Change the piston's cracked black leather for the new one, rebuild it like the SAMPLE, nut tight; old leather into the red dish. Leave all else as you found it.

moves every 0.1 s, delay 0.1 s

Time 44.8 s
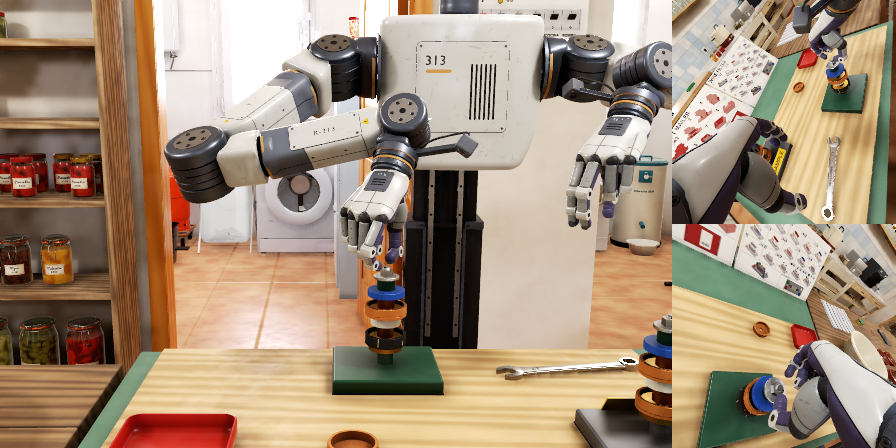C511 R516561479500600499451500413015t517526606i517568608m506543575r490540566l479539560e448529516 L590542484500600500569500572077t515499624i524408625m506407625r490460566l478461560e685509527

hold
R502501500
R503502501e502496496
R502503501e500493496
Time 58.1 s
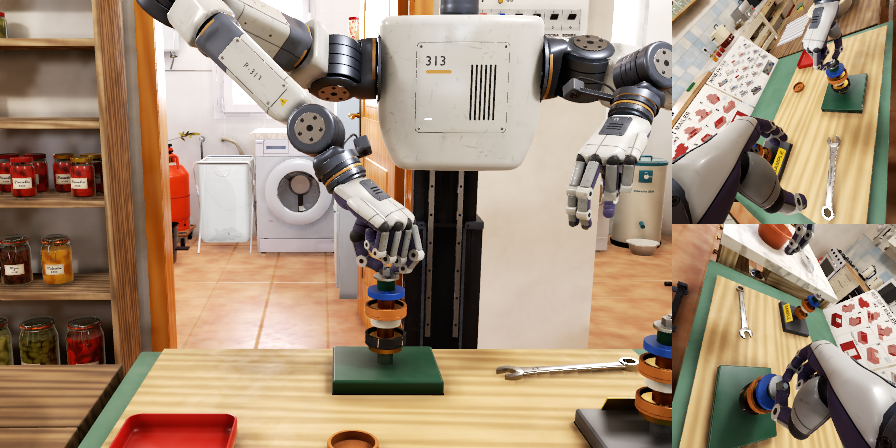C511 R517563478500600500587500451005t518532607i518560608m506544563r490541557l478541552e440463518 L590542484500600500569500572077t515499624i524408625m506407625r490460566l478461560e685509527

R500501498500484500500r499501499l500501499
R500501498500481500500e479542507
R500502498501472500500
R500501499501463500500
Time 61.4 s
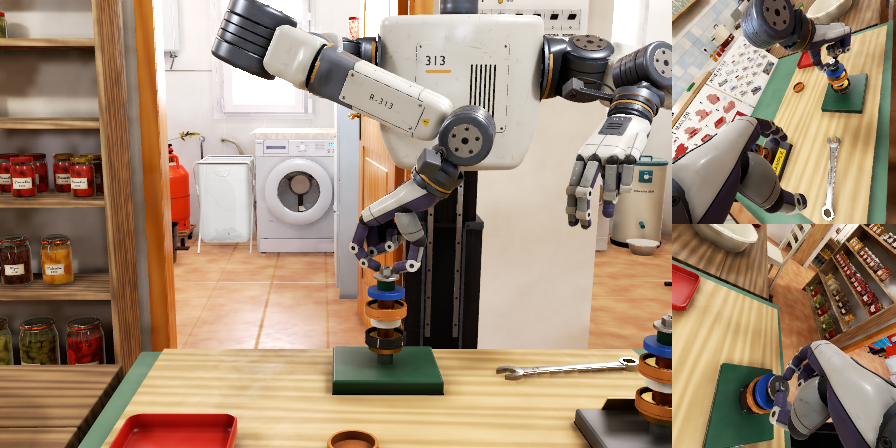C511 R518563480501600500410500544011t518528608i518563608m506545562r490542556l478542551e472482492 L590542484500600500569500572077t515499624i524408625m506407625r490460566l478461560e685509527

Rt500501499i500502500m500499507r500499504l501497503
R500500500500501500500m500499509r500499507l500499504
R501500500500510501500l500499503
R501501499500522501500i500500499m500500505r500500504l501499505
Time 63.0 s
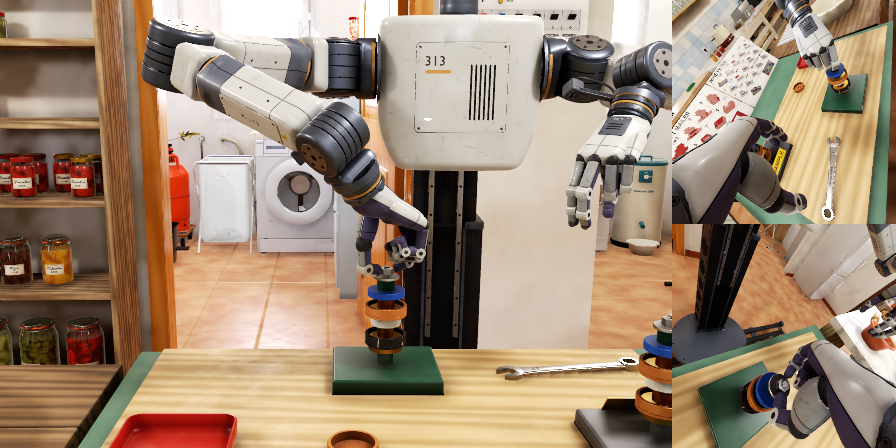C511 R518563478499600500588500547011t518528607i518566607m506543574r490540566l479539559e442488509 L590542484500600500569500572077t515499624i524408625m506407625r490460566l478461560e685509527

R499500500500550500500
R500499500499539499500e490479516
R500500501499533499500
R500500500500531500500
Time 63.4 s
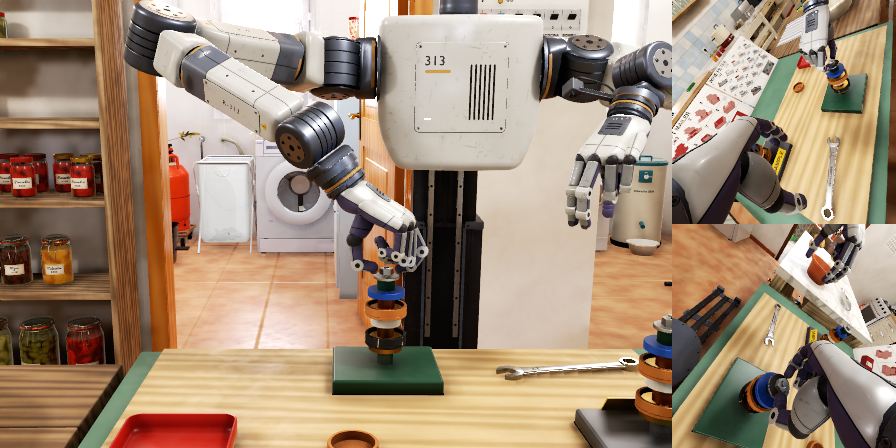C511 R517563478500600500599500485011t518528607i518566607m506543574r490540566l479539559e433481520 L590542484500600500569500572077t515499624i524408625m506407625r490460566l478461560e685509527

R500500501500528500500e503476502
R500500502500526500500e499492503
R500500502500524499500e492513507
R499500500500525500500e488528509
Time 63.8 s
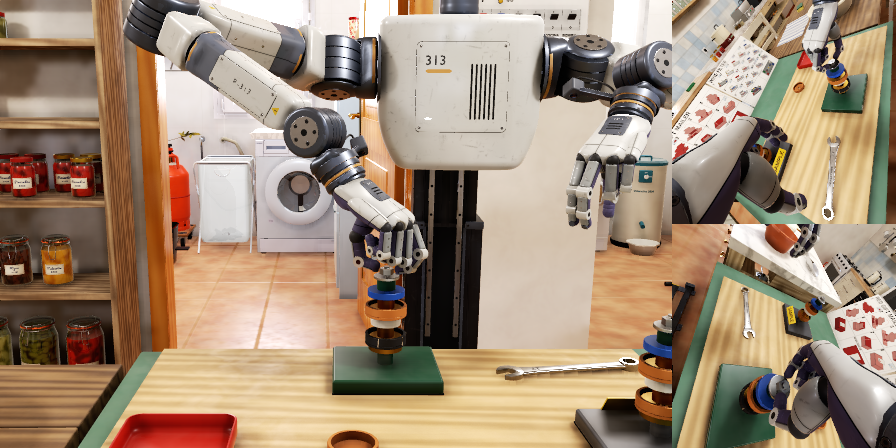C511 R517563478500600500586500450011t518528607i518566607m506543574r490540566l479539559e433473521 L590542484500600500569500572077t515499624i524408625m506407625r490460566l478461560e685509527

R498500499500526500500
R499500499500533500500
R499500500500540500500
R500499500499548500500
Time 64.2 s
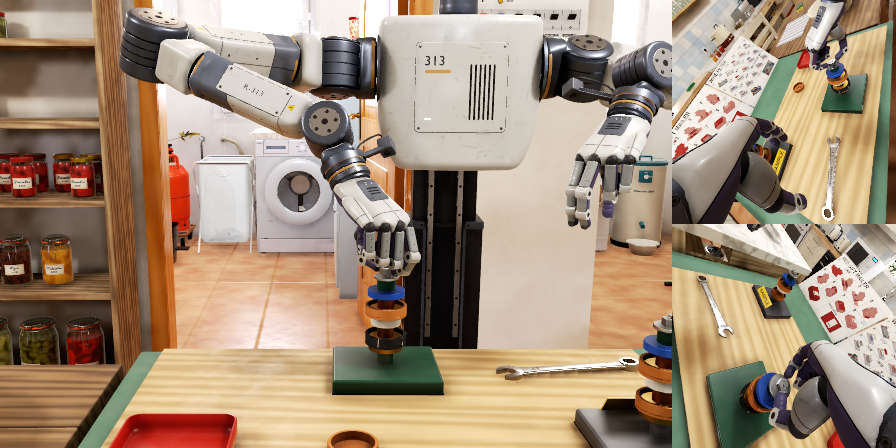C511 R517563478500600501560501420011t518528607i518566607m506543574r490540566l479539559e429483524 L590542484500600500569500572077t515499624i524408625m506407625r490460566l478461560e685509527

R500499500499554500500e523518470
R501500500500558500500
R501500501500560500500e546516455
R501501501500560501500
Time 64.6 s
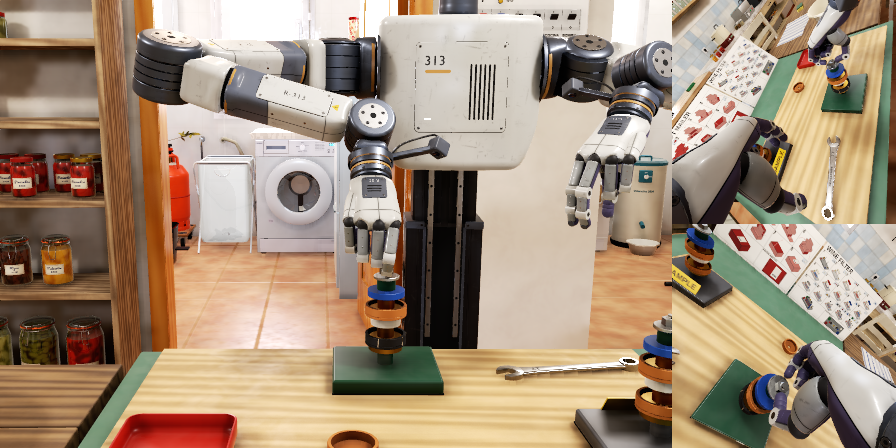C511 R517563479501600500491500400011t518528607i518566607m506543574r490540566l479539559e436492515 L590542484500600500569500572077t515499624i524408625m506407625r490460566l478461560e685509527

R501500502500560501500e551509461
R501500503501555501500e549494467
R501500502501544502500e540483475
R501500501501530502500e527484484
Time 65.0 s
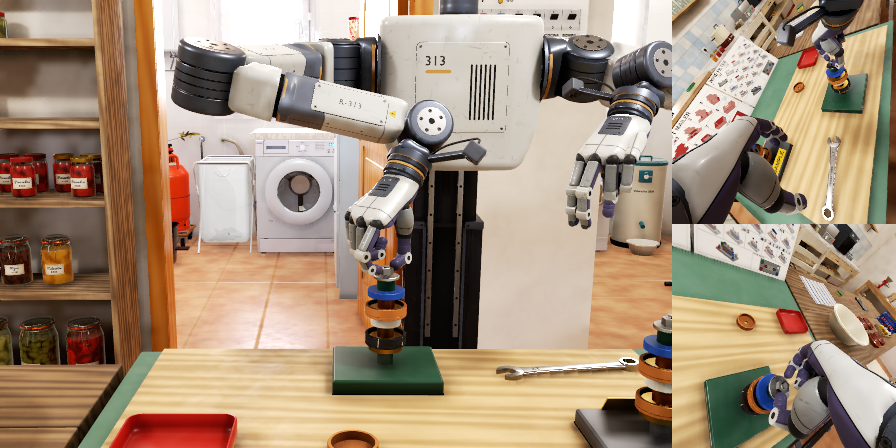C511 R517563479501600499424500435012t518528607i518566607m506543574r490540566l479539560e454495500 L590542484500600500569500572077t515499624i524408625m506407625r490460566l478461560e685509527

R500500500501515501500
hold
R499500500500501500500
hold
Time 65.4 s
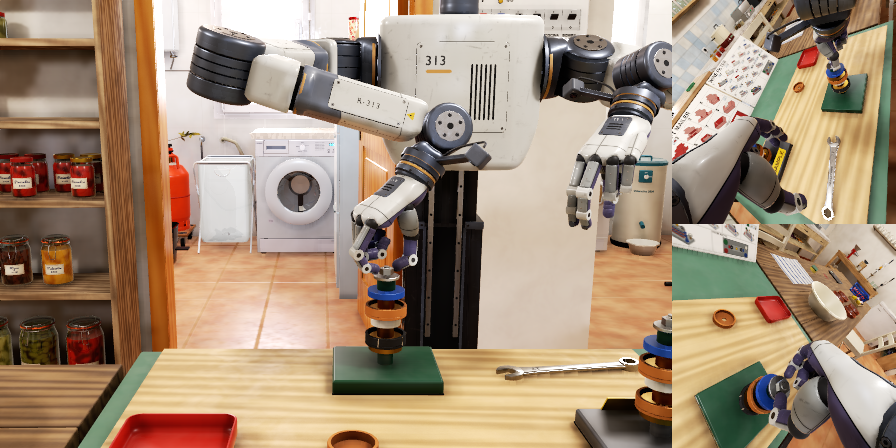C511 R517563479500600500413500451012t518528607i518566607m506543574r490540566l479539559e461491496 L590542484500600500569500572077t515499624i524408625m506407625r490460566l478461560e685509527

hold
R501500500501496500500t499505499i500496500
R501500500501494500500
R500500500500495500500t500504500i500495501
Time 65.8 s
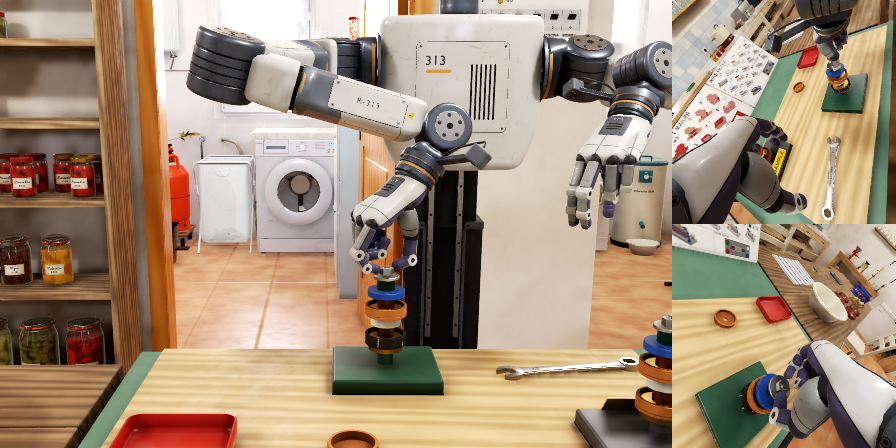C511 R517563479500600500414500449009t517530606i518564608m506543574r490540566l479539559e461491496 L590542484500600500569500572077t515499624i524408625m506407625r490460566l478461560e685509527

R500500500500496500500t500502500i500495500
R500500500500488500500t500497500i500495500
R499501499500476500500t500501498i501496497e486487507
R499501499500461499500t501511494i502488493m500500498r500500498l500501498
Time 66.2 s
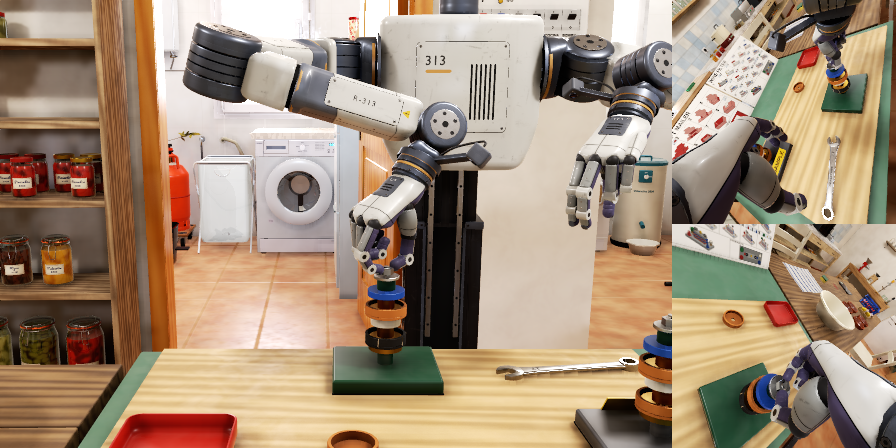C511 R517563479500600500421500439006t517531606i518561609m506543574r490540566l479539560e460490496 L590542484500600500569500572077t515499624i524408625m506407625r490460566l478461560e685509527

R500500499500449500500t502520489i504482487m500500497r500500497l501500497
R500499498500442500500t503522488i504480487m500500497e455484532
R499500498500441500500t504523487i505478486m500500497r500500497l501500497e454483538
R500500498500441500500m500500497r500500497
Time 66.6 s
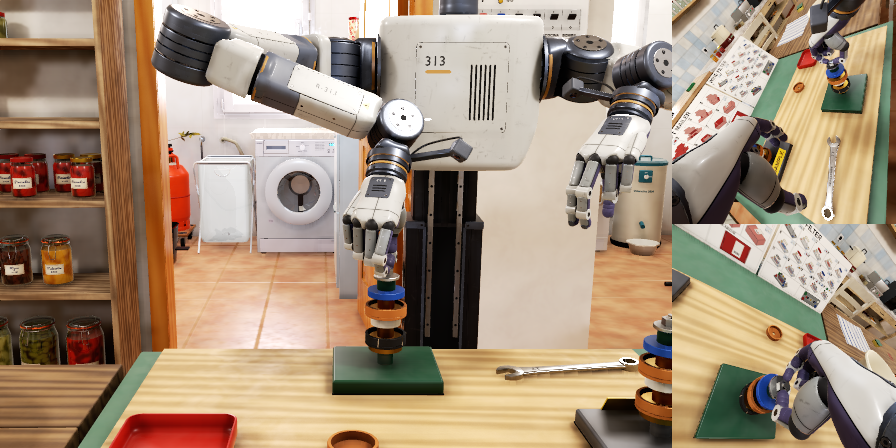C511 R517563479500600501478501402005t517532606i519560608m506543571r490540563l479539557e448484505 L590542484500600500569500572077t515499624i524408625m506407625r490460566l478461560e685509527

R500500498500441500500t504523486m500500497l500500498e464483539
R500501499500442499500t504523485m500500497r500500497l500500498
R500501499500445499500e495465516
R500501499500458499500m500500497r500501497l500501498
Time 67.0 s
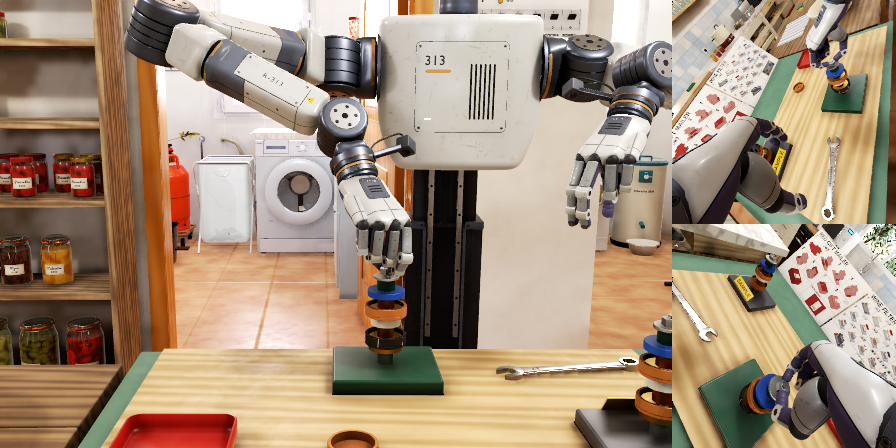C511 R517563478499600501555501416005t517532607i518560608m506544567r490540560l479539554e434477519 L590542484500600500569500572077t515499624i524408625m506407625r490460566l478461560e685509527

R500501499500472499500
R500501499500482500500e516477493
R500501499500484500500m500501498r500501499l500501499e509489495
R500501499500484500500e503499497
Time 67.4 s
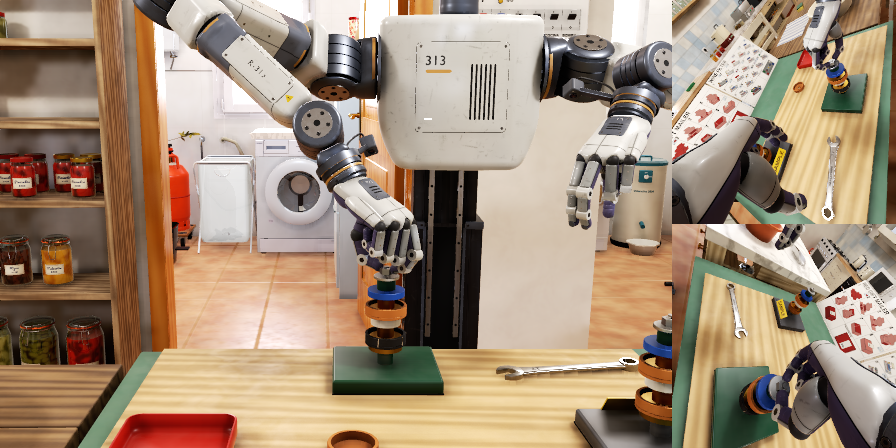C511 R517563478500600500583500444004t517532607i518560609m506544565r490541558l479540552e439463519 L590542484500600500569500572077t515499624i524408625m506407625r490460566l478461560e685509527

R500501498500484500500e496508500
R500501498500483500500m500501499r499501499l500501499
R501501498500477500500e478545507
R501501499501469500500e481556504
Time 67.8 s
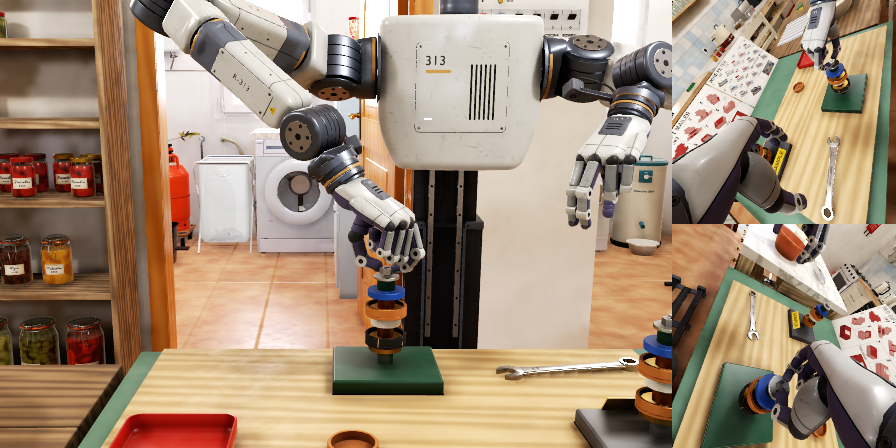C511 R518563478500600500593500464005t518532607i518560609m506545563r490542557l478541551e437466519 L590542484500600500569500572077t515499624i524408625m506407625r490460566l478461560e685509527

R501501499501465500500e490555499
R501501499501458500500
R501501499500450500500
R502501500500444499500
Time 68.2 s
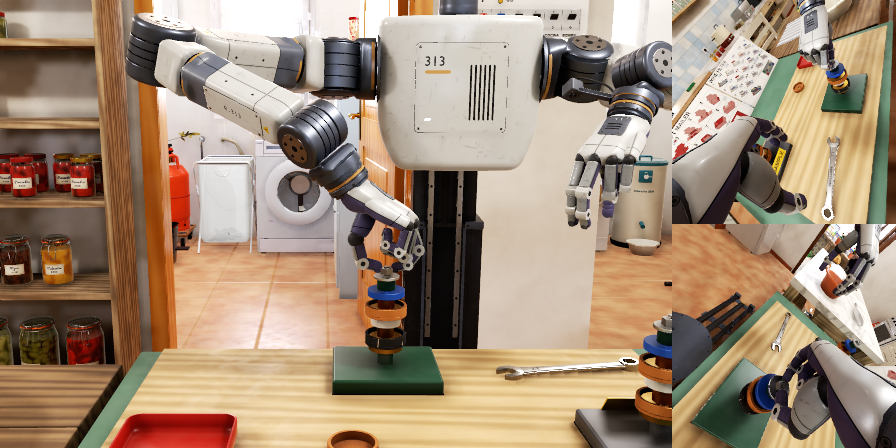C511 R518563478499600500599501515005t518533607i518560609m506545563r490542556l478542551e433485519 L590542484500600500569500572077t515499624i524408625m506407625r490460566l478461560e685509527

R502501500501442499500e536511465
R501501500501441500500
R501501501501440501500e544501466
R501501501501440501500
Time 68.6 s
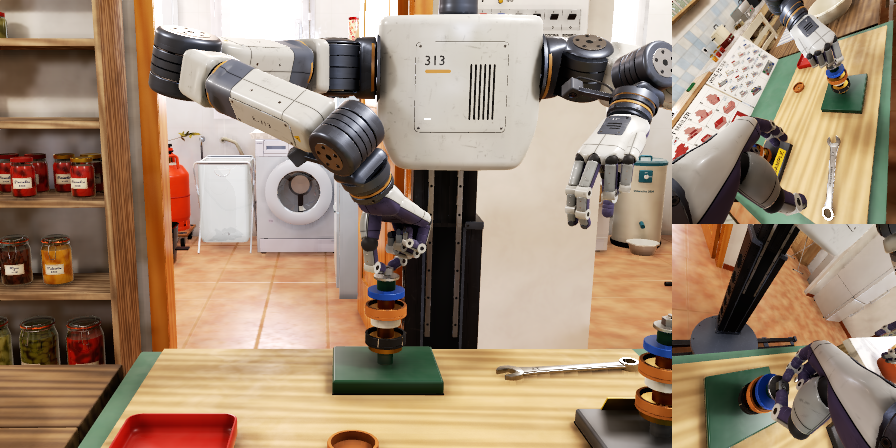C511 R518563478501600499559500580005t518533607i518560609m506545563r490542556l478542551e445490506 L590542484500600500569500572077t515499624i524408625m506407625r490460566l478461560e685509527

R501501501501440501500e545494473
R500501501500440501500e541491478
R500501501500441501500e536490483
R500501501500440501500
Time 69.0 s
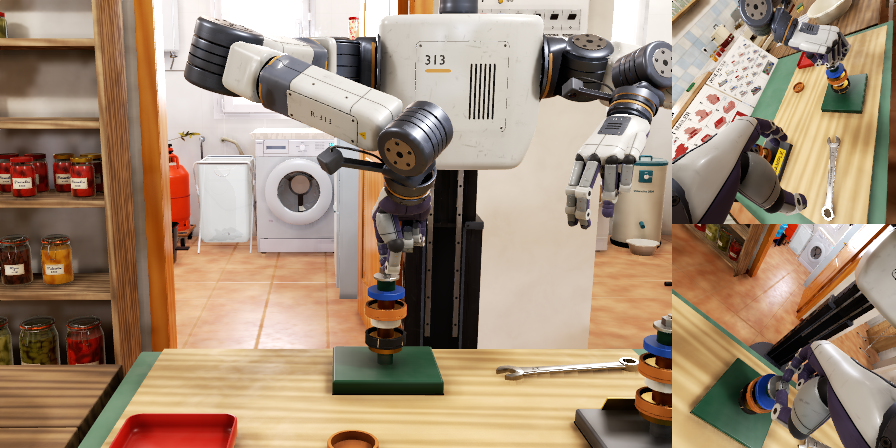C511 R518563479501600499483501599005t518533607i518560609m506545563r490542556l478542551e461489496 L590542484500600500569500572077t515499624i524408625m506407625r490460566l478461560e685509527

R500501501501440501500e527490490
R500501500500447501500
R500501500500458501500
R500501500500473501500
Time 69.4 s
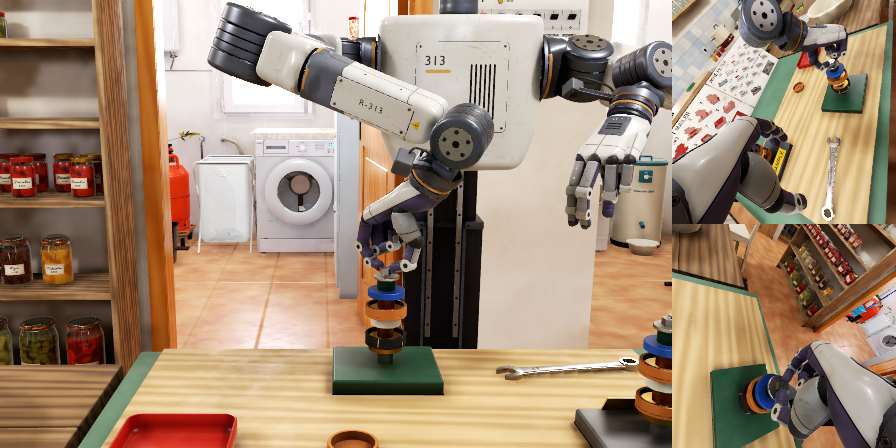C511 R518562480501600500421501561005t518533607i518560609m506545563r490542556l478542551e470485492 L590542484500600500569500572077t515499624i524408625m506407625r490460566l478461560e685509527

hold
hold
hold
R500500500500500500500
hold
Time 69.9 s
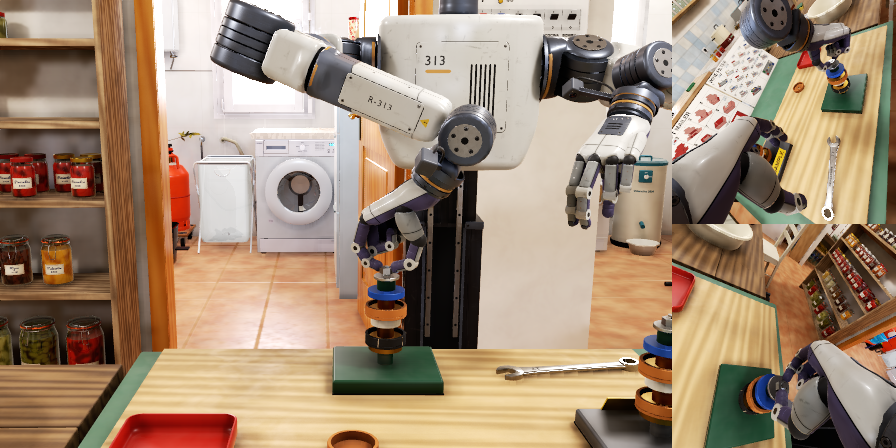C511 R518562480501600500412500547005t518533607i518560609m506545563r490542556l478542551e471484492 L590542484500600500569500572077t515499624i524408625m506407625r490460566l478461560e685509527

hold
hold
Rt502520489i504482489
Rt501508496i502492496
Rt500499500i500501500
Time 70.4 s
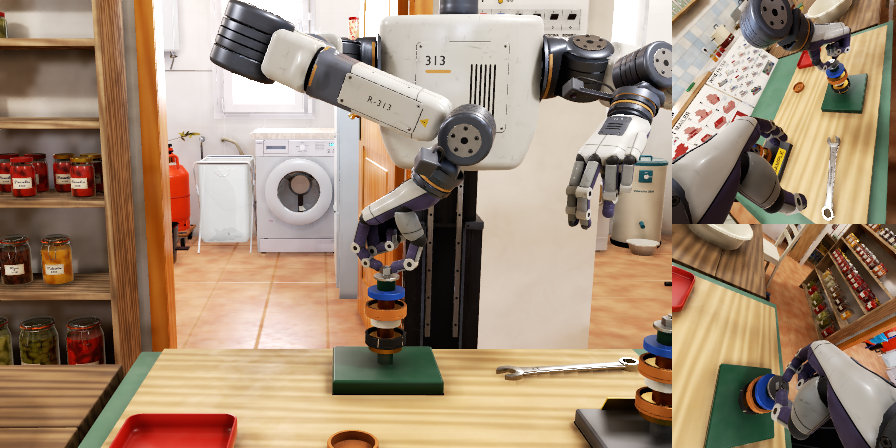C511 R518562480501600501412500547005t518533607i518560609m506545563r490542556l478542551e471484492 L590542484500600500569500572077t515499624i524408625m506407625r490460566l478461560e685509527

Rt500496501i499503500
Rt500494501i499505500
Rt500494499i499506499m500499505r500499504l500499501
Rt500499499i500504499m500499506l501498505
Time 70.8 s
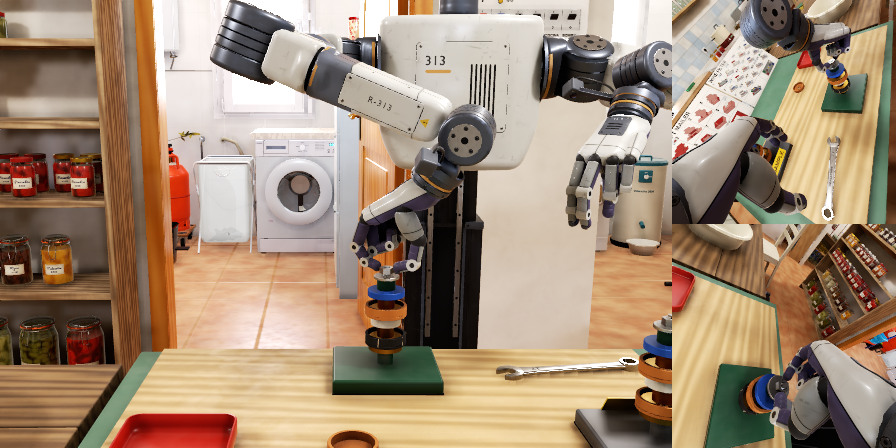C511 R518562480501600501412500547012t518528608i518563609m506545563r490542556l478542551e471484492 L590542484500600500569500572077t515499624i524408625m506407625r490460566l478461560e685509527

Rt500501499i500501499m500500506r501497505l500499504
R500500500500501500500m500500506r500499505l501498504
R501500500500510501500m500499505r500500505l501499504
R501501499500522501500m500499504l501499504
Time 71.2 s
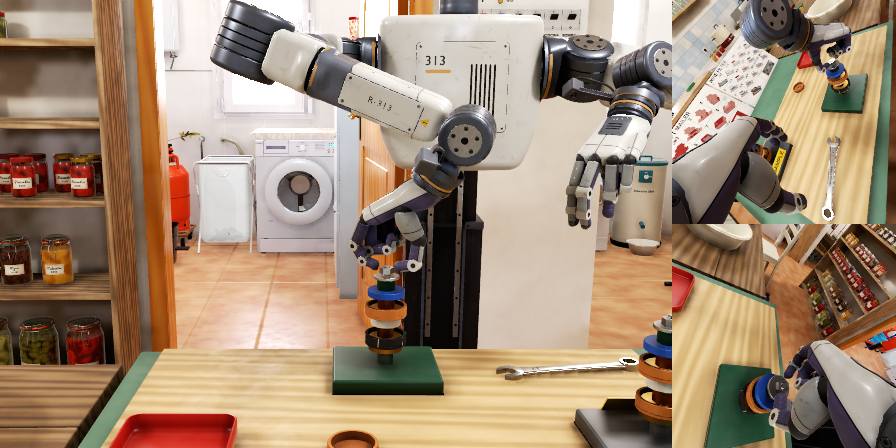C511 R518562480500600500412500548012t518528607i517566608m506544571r490540563l478539556e471484492 L590542484500600500569500572077t515499624i524408625m506407625r490460566l478461560e685509527

R501501499500538500500r500500502l500500502e493507502
R501501499500551500500m500500501r500500501l500500501
R501500498500558500500l500500501e478510508
R500500498500559500500
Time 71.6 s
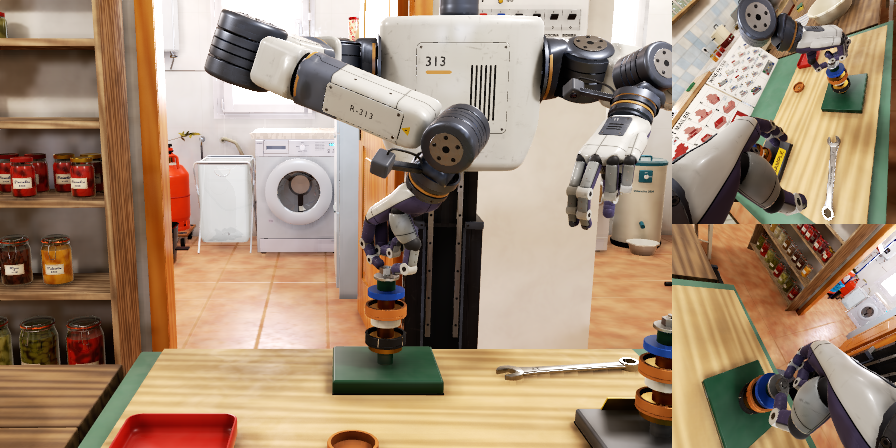C511 R518563479500600500451500587012t518528607i517566608m506543574r490540566l479539559e469487493 L590542484500600500569500572077t515499624i524408625m506407625r490460566l478461560e685509527

R500500498500560500500e466505516 Le500498500
R499500499500560500500
R499500498499560500500e458501525
R499500499499560499500
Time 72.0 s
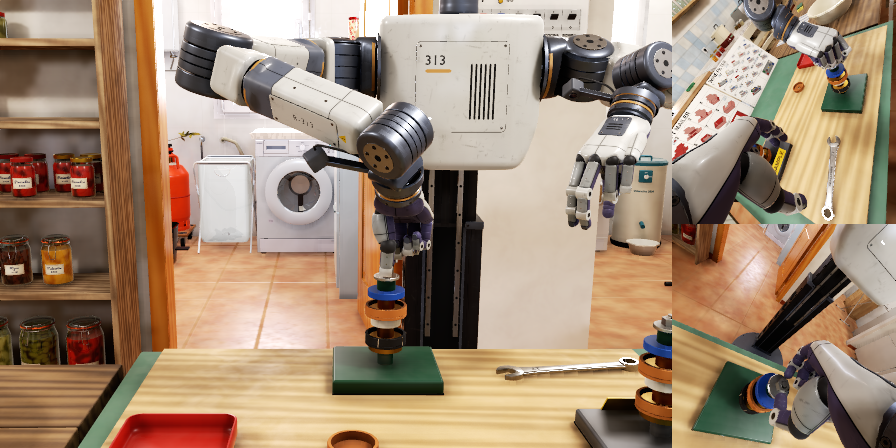C511 R518563478499600500530500595012t518528607i517566608m506543574r490540566l478539560e457490498 L590542484500600500569500572077t515499624i524408625m506407625r490460566l478461560e685509527

R499500499499559499500e458496533
R499500500500559499500
R499500500500559500500e464489535
R498500500500559500500
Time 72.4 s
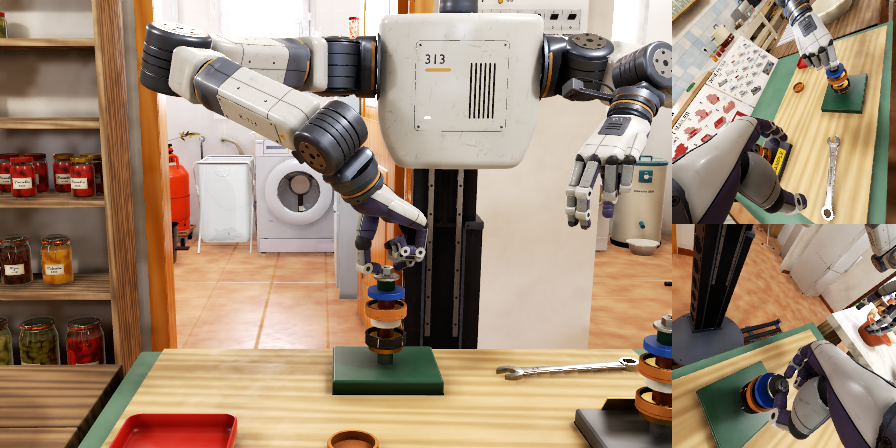C511 R518563478499600501590500544012t518528607i517566608m506543574r490540566l478539560e441489510 L590542484500600500569500572077t515499624i524408625m506407625r490460566l478461560e685508527

R499499500499550499500e479481526
R500499501499538499500
R500500501499531500500
R499500501500530500500
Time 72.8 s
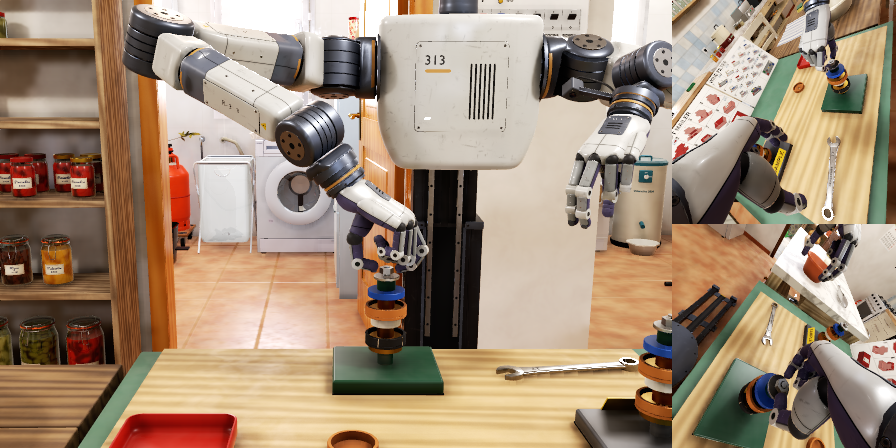C511 R518563478500600500598500482012t518528607i517566608m506543574r490540566l478539560e432482521 L590542484500600500569500572077t515499624i524408625m506407625r490460566l478461560e685509527

R499499500500529500500e498488506
R500500501500528500500
R500500501500527500500
R499500500500526500500
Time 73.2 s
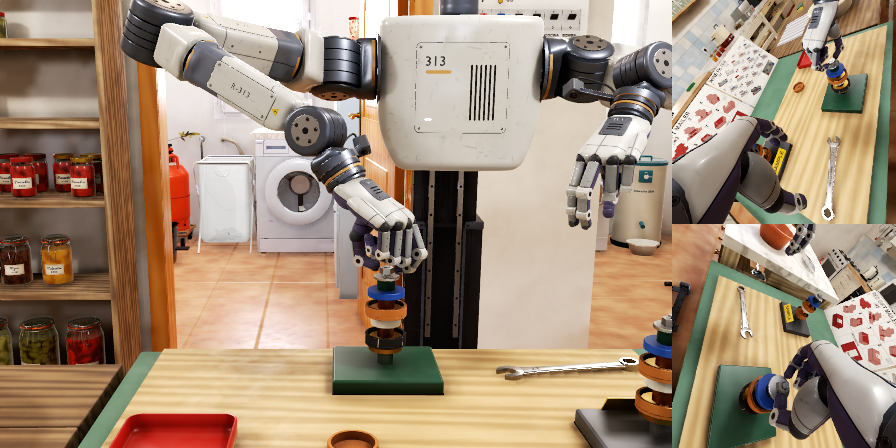C511 R517563478499600500584501446012t518528607i517566608m506543574r490540566l478539560e431478523 L590542484500600500569500572077t515499624i524408625m506407625r490460566l478461560e685509527

R499500500500530500500
R499500500500538500500e499521497
R499500500499546500500
R500499500499552500500e520518474
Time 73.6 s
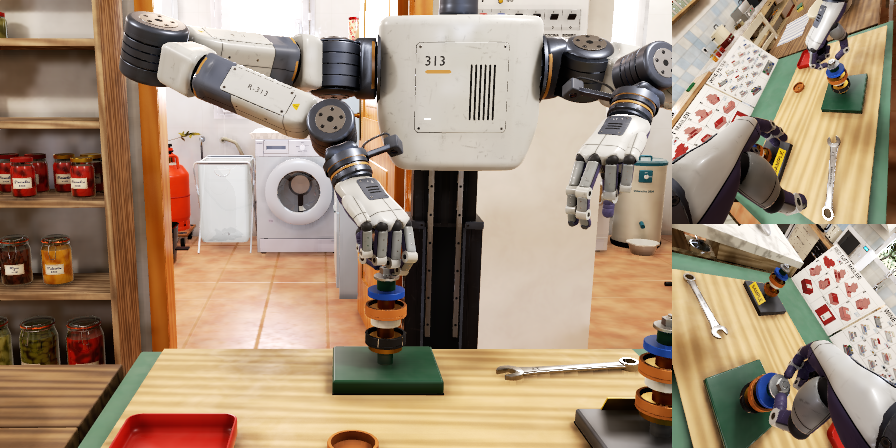C511 R517563478500600501552501415012t518528607i517566608m506543574r490540566l478539560e429485524 L590542484500600500569500572077t515499624i524408625m506407625r490460566l478461560e685509527

R501500500500557500500
R501500500500559500500e543514456
R501500501500560501500
R501500502500561501500e551518460
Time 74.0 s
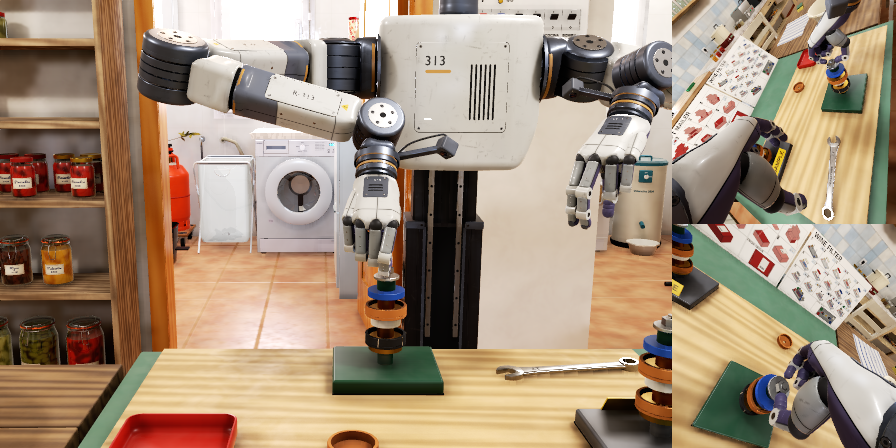C511 R517563479501600500478501402012t518528607i517566608m506543574r490540566l478539560e439492512 L590542484500600500569500572077t515499624i524408625m506407625r490460566l478461560e685509527

R501501503501559501500e551505465
R501501502501550501500e545488472
R501500501501538502500e534481480
R501499501501522502500
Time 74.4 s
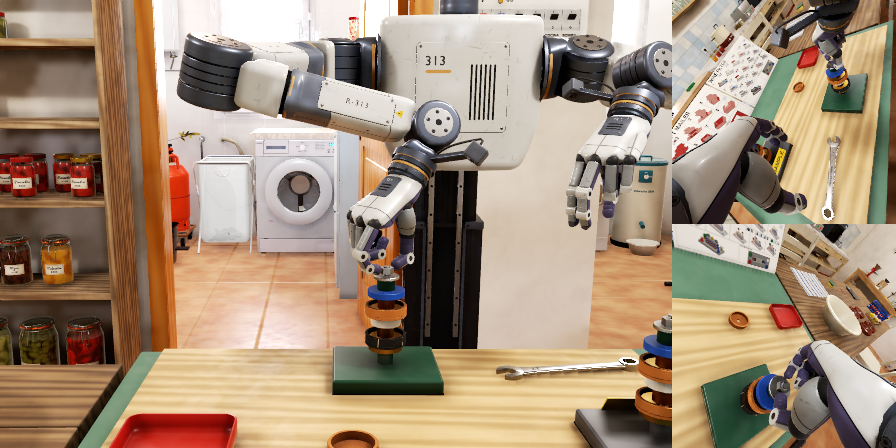C511 R517563479501600500418501442012t518528607i517566608m506543574r490540566l478539560e457494498 L590542484500600500569500572077t515499624i524408625m506407625r490460566l478461560e685509527

R500500501501509501500e508494495
R499501501500502500500
R499500500
R500499500500500500500
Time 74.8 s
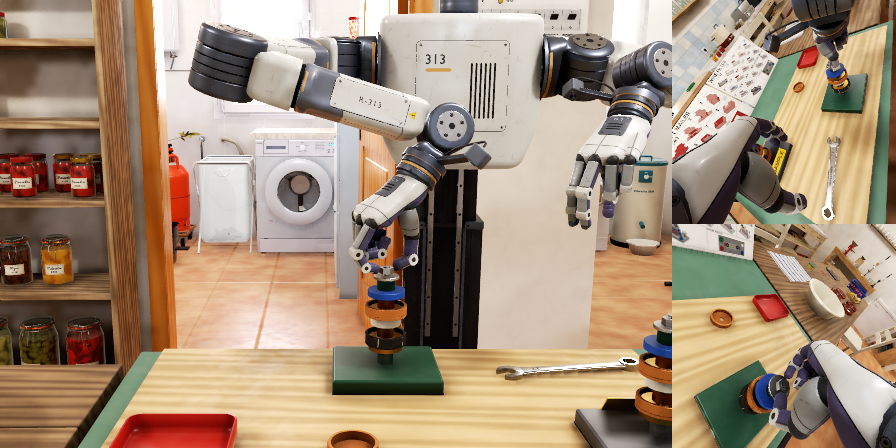C511 R517563480500600500411500454012t518528607i517566608m506543574r490540566l478539560e462490495 L590542484500600500569500572077t515499624i524408625m506407625r490460566l478461560e685508527

Rt500505500i501495500
R500500499e502494499 Le501500500
Ri501495500e503492499
Ri500495500
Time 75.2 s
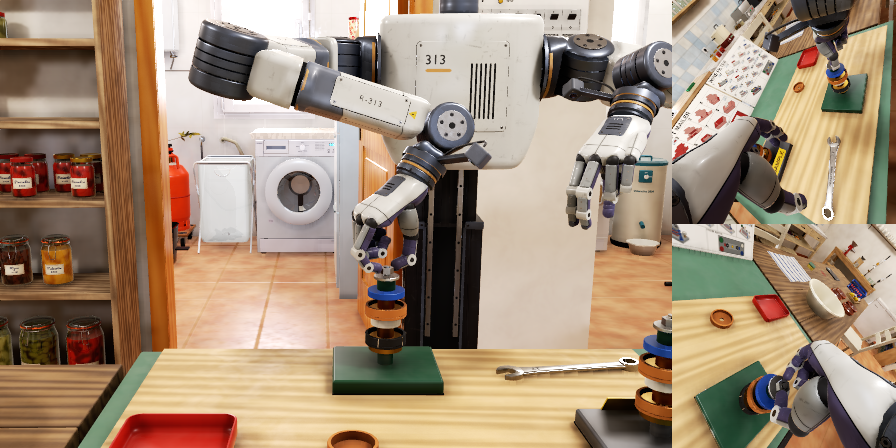C511 R517563479500600500411500454006t518532607i518562608m506543574r490540566l478539560e462490495 L590542484500600500569500572077t515499624i524408625m506407625r490460566l478461560e685508527

Rt500497499i499500500
Rt501505496i501493496m500500499r500500499l500500499
Rt502515492i503486491m500500497r500500497l501500497
Rt503522488i505480486
Rm500500497r500500497l501501497
